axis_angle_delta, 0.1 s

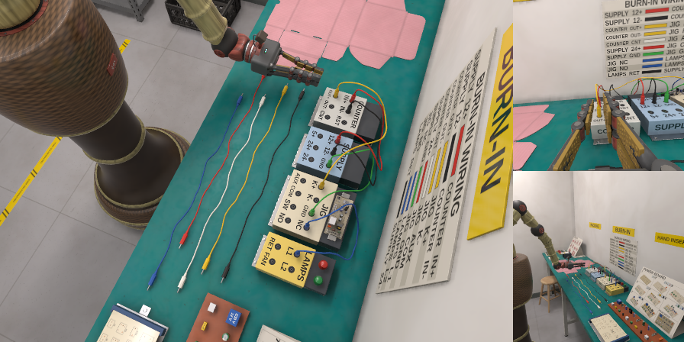R 771 43 121, 96 -27 -9, -27 -96 -4, 19. Base. Camera 711 -587 895, -8 38 -92, 99 11 -5

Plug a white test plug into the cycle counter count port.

position: -2.3 -0.2 1.6; rotation: 0.87 0.48 -0.13 11.4
base: 0.0 0.0 0.0
